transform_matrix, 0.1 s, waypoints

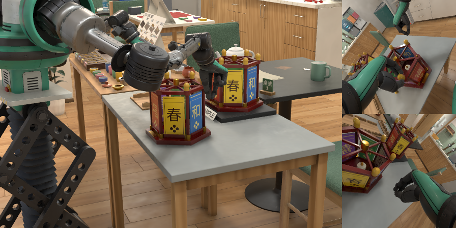R 496 -248 951, -1 0 -100, 91 42 0, 0, tips 15 42 124, 24 50 125, 6 50 125, -10 41 60, -22 41 55. L 414 -8 988, 0 0 -100, -73 68 0, 14, tips 14 -33 124, 23 -62 125, 6 -61 125, -10 -43 56, -22 -42 51. Base. Camera -449 -1445 1398, 52 79 -32, 83 -56 -3
right matrix: -0.422 0.906 -0.005 0.496 0.906 0.422 0.004 -0.248 0.005 -0.003 -1.000 0.951; gripper: 0.000; thumb: 0.015 0.042 0.124; index: 0.024 0.050 0.125; middle: 0.006 0.050 0.125; ring: -0.010 0.041 0.060; little: -0.022 0.041 0.055
left matrix: -0.685 -0.729 0.000 0.414 -0.729 0.685 0.000 -0.008 0.000 0.001 -1.000 0.988; gripper: 0.014; thumb: 0.014 -0.033 0.124; index: 0.023 -0.062 0.125; middle: 0.006 -0.061 0.125; ring: -0.010 -0.043 0.056; little: -0.022 -0.042 0.051
base: 0.000 0.000 0.000

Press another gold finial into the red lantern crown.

right matrix: -0.429 0.903 0.000 0.496 0.903 0.429 0.002 -0.247 0.002 0.001 -1.000 0.952; thumb: 0.016 0.045 0.123; index: 0.023 0.048 0.124; middle: 0.006 0.049 0.124; ring: -0.010 0.042 0.059; little: -0.021 0.041 0.054
left matrix: -0.686 -0.727 0.002 0.414 -0.727 0.686 -0.001 -0.008 0.000 -0.002 -1.000 0.980; gripper: 0.000; thumb: 0.015 -0.043 0.121; index: 0.022 -0.057 0.124; middle: 0.006 -0.057 0.123; ring: -0.010 -0.044 0.056
